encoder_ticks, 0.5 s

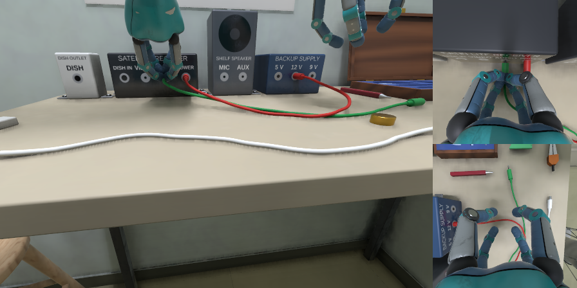R joints 135 50 -112 98 -69 94 102, 490 -229 110, 5 -46 -89, -76 57 -33, 38, tips 0 -26 123, 26 0 123, 0 26 123, -26 0 123. L joints 134 38 -114 102 -95 58 56, 562 73 52, 56 5 -83, 67 -62 41, 0, tips 0 4 120, 6 0 120, 0 -9 123, -9 0 123. Torso joints 210. Base. Head -3 23. Camera 173 -5 70, 92 -5 -39, -5 -100 0
3585,2622,779,3163,1263,3112,3206,38,0,-26,123,26,0,123,0,26,123,-26,0,123,3568,2480,754,3210,961,2702,2683,0,0,4,120,6,0,120,0,-9,123,-9,0,123,210,0,0,2048,2015,2308

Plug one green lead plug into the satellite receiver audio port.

3583,2621,779,3160,1263,3112,3205,39,0,-26,123,26,0,123,0,26,123,-26,0,123,3558,2475,749,3183,954,2701,2669,0,0,-18,101,-27,0,88,0,28,86,29,0,85,210,0,0,2048,2014,2308
